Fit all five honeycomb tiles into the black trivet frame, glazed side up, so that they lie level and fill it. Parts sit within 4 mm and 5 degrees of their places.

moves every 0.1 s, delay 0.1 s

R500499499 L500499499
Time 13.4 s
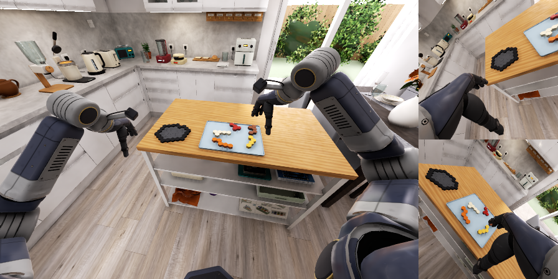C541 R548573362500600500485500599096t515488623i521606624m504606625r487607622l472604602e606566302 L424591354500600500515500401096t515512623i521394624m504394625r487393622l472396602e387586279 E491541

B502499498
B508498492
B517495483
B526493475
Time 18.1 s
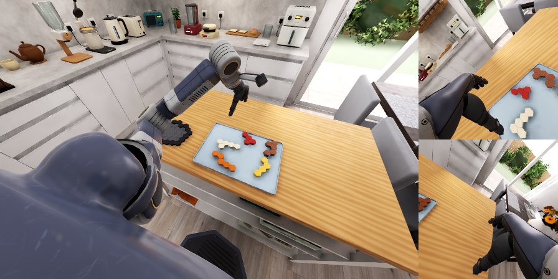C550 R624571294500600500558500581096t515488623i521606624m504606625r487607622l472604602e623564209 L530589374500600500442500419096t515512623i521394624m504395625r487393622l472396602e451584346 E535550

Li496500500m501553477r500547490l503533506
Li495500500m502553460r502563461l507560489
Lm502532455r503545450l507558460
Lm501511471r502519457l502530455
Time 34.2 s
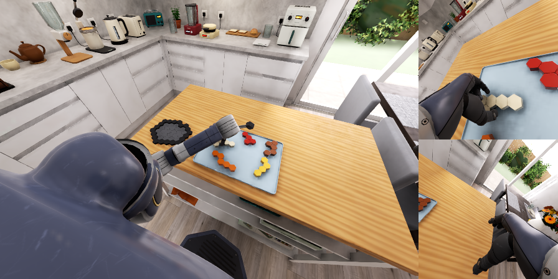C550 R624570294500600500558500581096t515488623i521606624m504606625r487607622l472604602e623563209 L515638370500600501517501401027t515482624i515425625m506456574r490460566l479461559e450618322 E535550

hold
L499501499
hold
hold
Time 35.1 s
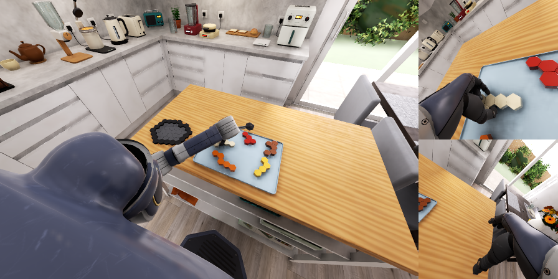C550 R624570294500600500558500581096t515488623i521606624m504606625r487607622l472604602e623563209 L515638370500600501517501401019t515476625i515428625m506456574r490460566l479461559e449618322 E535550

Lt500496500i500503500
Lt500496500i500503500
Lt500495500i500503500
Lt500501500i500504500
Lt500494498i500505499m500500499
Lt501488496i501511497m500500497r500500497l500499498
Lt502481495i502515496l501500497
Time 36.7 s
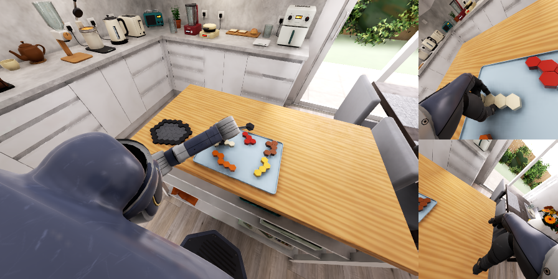C550 R624570294500600500558500581096t515488623i521606624m504606625r487607622l472604602e623563209 L515639370500600501517501401012t515470624i516432625m506456566r490460558l478459553e449618322 E535550

L499494500
L499486499m500499498r499499499l500499499
L491478501500499500500
L476472506500497500500
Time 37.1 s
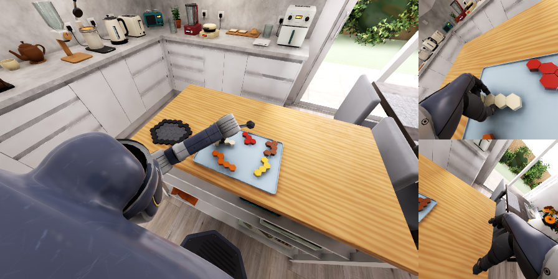C550 R624570294500600500558500581096t515488623i521606624m504606625r487607622l472604602e623563209 L514635370500600501517501401012t515470624i516432625m506456563r490459557l478458552e450617323 E535550

L459476511500495499500r500499499e479494499
L446487514500495499500e470499488
L439496516500495499500e467504479
L438500516500495499500e470505476
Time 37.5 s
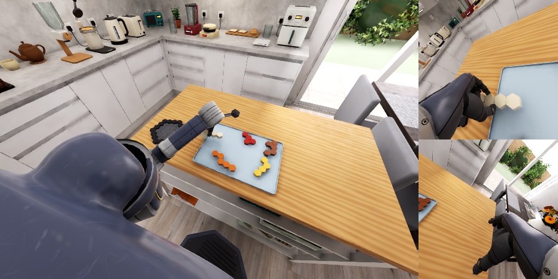C550 R624570294500600500558500581096t515488623i521606624m504606625r487607622l472604602e623563209 L496627375501600501524501403012t515470624i516432625m506455562r490458556l478458551e442616322 E535550

L439501516500494500500e474504476
L439501517500494500500e478502477
L439501517500494500500e480501479
L439501516501494499500e482500482
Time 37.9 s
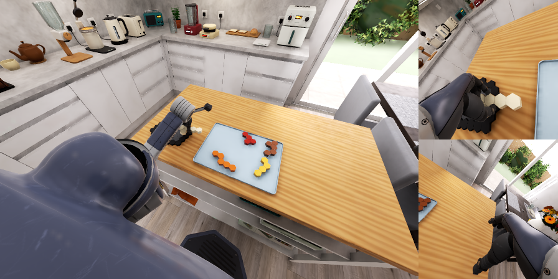C550 R624571294500600500558500581096t515488623i521606624m504606625r487607622l472604602e623563209 L469628383502600501532500405012t515470624i516432625m506455562r490458556l478458551e430618311 E535550

L444503514501495499500e485499484
L451506512500496500500e489499487
L464509509500497500500e494500490
L479511505501498500500e498503492
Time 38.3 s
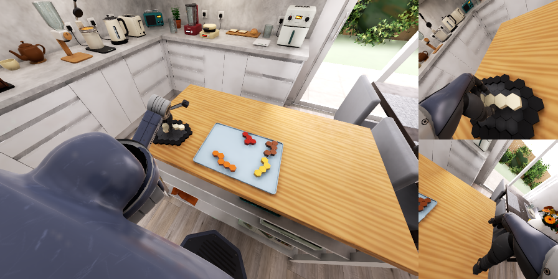C550 R624570294500600500558500581096t515488623i521606624m504606625r487607622l472604602e624563209 L447630389502600501538500408012t515470624i516432625m506455562r490458556l478458551e424617304 E535550

L491509502
L497504500500499501500
hold
hold
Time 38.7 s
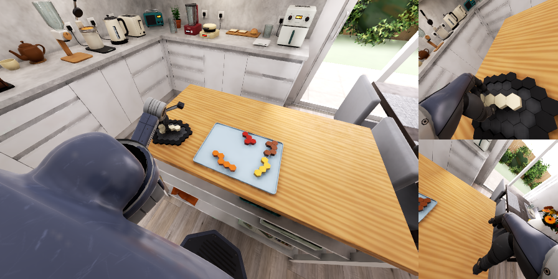C550 R624570294500600500558500581096t515488623i521606624m504606625r487607622l472604602e624563209 L443634391502600501540501408012t515470624i516432625m506455562r490458556l478458551e423618301 E535550

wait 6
L500499498
hold
L500499499
hold
L500499499
L501502498
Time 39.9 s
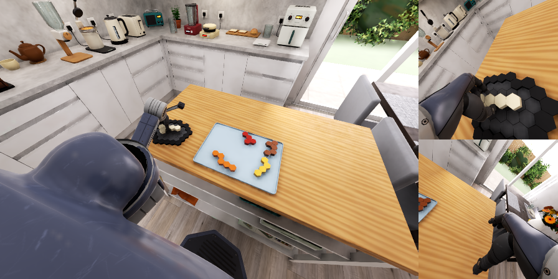C550 R624570294500600500558500581096t515488623i521606624m504606625r487607622l472604602e624563209 L443634390502600502540501408012t515470624i516432625m506455562r490458556l478458551e423618301 E535550

L502504497501499500500
L502504497
L501504498501499500500
L500504498
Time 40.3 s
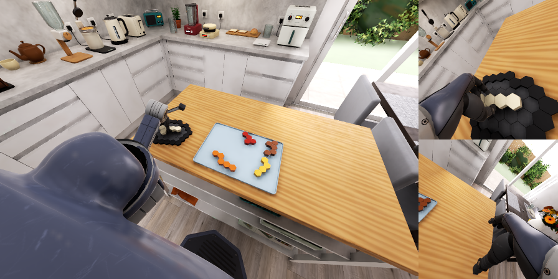C550 R624570294500600500558500581096t515488623i521606624m504606625r487607622l472604602e624563209 L444635390502600502541501409012t515470624i516432625m506455562r490458556l478458551e424619300 E535550

L500505499
L500505499
L499504499
L499502499
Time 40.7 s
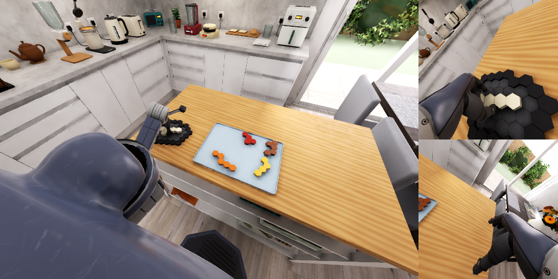C550 R624570294500600500558500581096t515488623i521606624m504606625r487607622l472604602e624563209 L444638390502600503541502409012t515470624i516432625m506455562r490458556l478458551e425621299 E535550

hold
hold
hold
Lt501492498i501508498
L500498499t501500500i500501500
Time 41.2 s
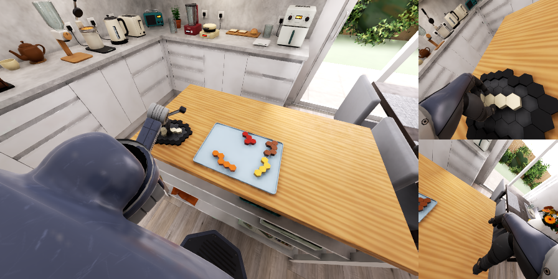C550 R624570294500600500558500581096t515488623i521606624m504606625r487607622l472604602e624563209 L444639390502600503541502409012t515470624i516432625m506455562r490458556l478458551e425621298 E535550

L500497499t500502500i500498500
L500495499t500502500i500497500
L500488499t499503500i500496500
L504481498500502500500t500510500i500493500m500501503r500501502l500501501
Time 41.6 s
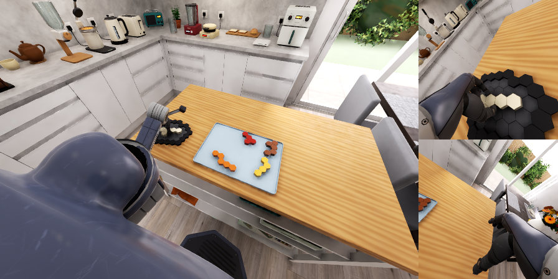C550 R624570294500600500558500581096t515488623i521606624m504606625r487607622l472604602e624563209 L444637390502600503541502409016t515473624i516429625m506455562r490458556l478458551e425621299 E535550

L521477494500504500500t500518500i500485500m500501507r500503503l501502505e496491514
L540479490500506500500t500524500i500478500m500502507r500501506l500501503e501492518
L553486487500508500500t500524500i500478500m500501507r500501504l501502505e509496519
L560494485499508500500i500487500m500500505r500500503l500501504e514499519
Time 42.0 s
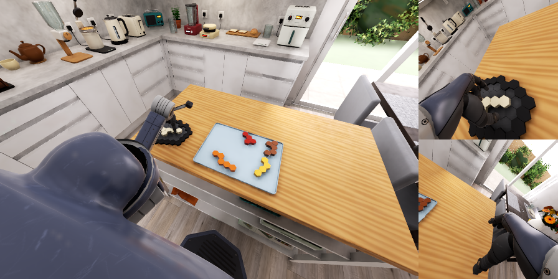C550 R624570294500600500558500581096t515488623i521606624m504606625r487607622l472604602e624563209 L456628387502600503535502406046t515494625i515409626m506457569r490460561l478459555e424618304 E535550

L562498485499508501500m500499504r500500502e518499521
L561500485500509501500r500500502e520498522
L561500485500509500500r500500502l501500501e522497523
L561500485500508499500r500500502e525495525
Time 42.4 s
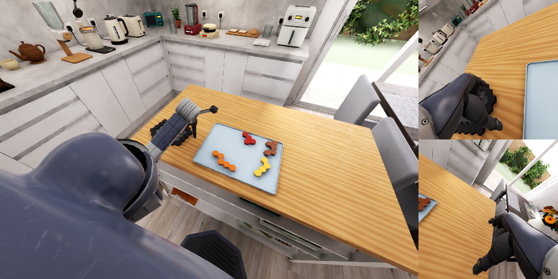C550 R624571294500600500558500581096t515488623i521606624m504606625r487607622l472604602e623564209 L486628380501600502521502402062t515506624i515401626m506456574r490460564l478461559e434617315 E535550

L561499485500508500500r500500502l501500501e528494526
L561500485500508500500e532492526
L561500485500508500500e535491524
L561500485500509500500e538490522
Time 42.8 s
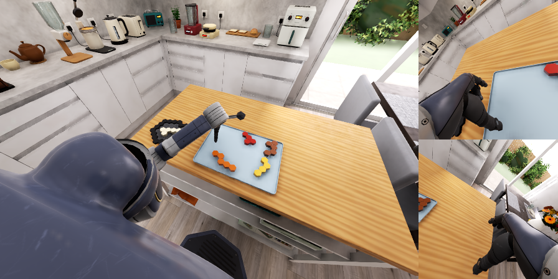C550 R624571294500600500558500581096t515488623i521606624m504606625r487607622l472604602e623563209 L509628374501600502511502401062t515506624i515401626m506456574r490460566l479461560e444615324 E535550

L561499485499509500500e540489520
L561499485499508500500e542488517
L561499485500508499500e544487513
L561500485500509499500e544486509
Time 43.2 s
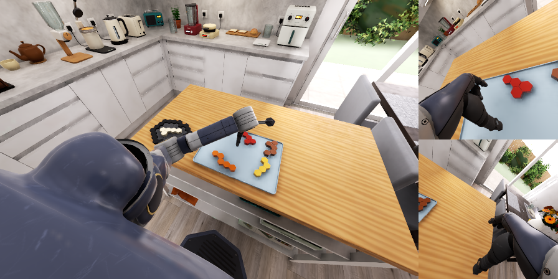C550 R624570294500600500558500581096t515488623i521606624m504606625r487607622l472604602e623563209 L536628368500600501498501400062t515506624i515401626m506456574r490460566l479461560e461610332 E535550

L560500485500509500500e545484506
L559500485500508500500e546483502
L556501486501508499500e543485498
L549503488501507499500e537487495
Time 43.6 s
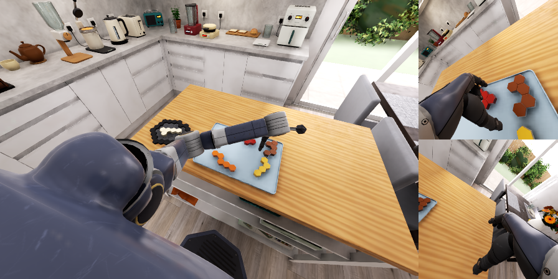C550 R624571293500600500558500581096t515488623i521606624m504606625r487607622l472604602e623563209 L562628361500600501486501401062t515506624i515401626m506456574r490460566l479461560e481603335 E535550

L534507492500505499500
L519509495500503499500
L506506498500502499500
hold
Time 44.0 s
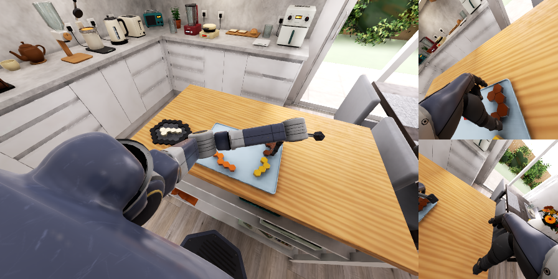C550 R624571293500600500558500581096t515488623i521606624m504606625r487607622l472604602e623563209 L576632358500600501479501402062t515506624i515401626m506456574r490460566l479461560e493599332 E535550

hold
L499499500
hold
L499500500
L498505500
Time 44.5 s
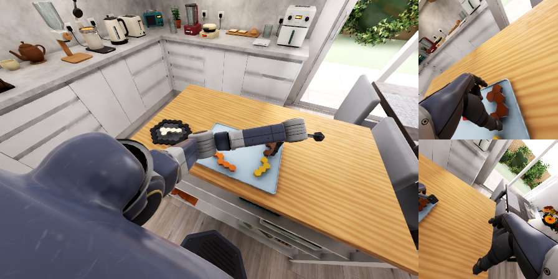C550 R624571293500600500558500581096t515488623i521606624m504606625r487607622l472604602e623563209 L576632358500600501479501402062t515506624i515401626m506456574r490460566l479461560e493599332 E535550

L498510500500501500500
L499512500
L499511500
L499508500
